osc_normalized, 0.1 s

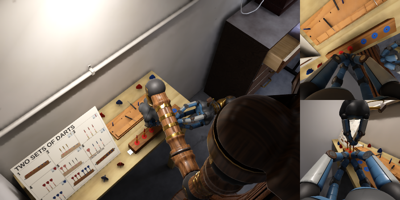R 443 -78 110, 42 91 -2, 64 -31 -71, 15, tips 0 -17 179, 17 0 179, 0 17 179, -17 0 179. L 519 36 127, 0 1 -100, 26 -97 -1, 0, tips 0 8 180, 8 0 180, -1 -10 180, -10 0 179. Base. Camera 46 575 1431, 37 -40 -84, -70 -71 3

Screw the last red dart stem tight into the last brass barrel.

[0.000, 0.000, 0.000, 0.000, 0.000, 0.000, 0.84, 0.000, 0.000, 0.000, 0.000, 0.000, 0.000, 0.000, 0.000, 0.000, 0.000, 0.000, 0.000, 0.004, 0.000, 0.004, 0.002, -0.002, 0.277, 1.00, 0.000, 0.000, 0.000, 0.000, 0.000, 0.000, 0.000, 0.000, 0.000, 0.000, 0.000, 0.000, 0.000, 0.000, 0.000]
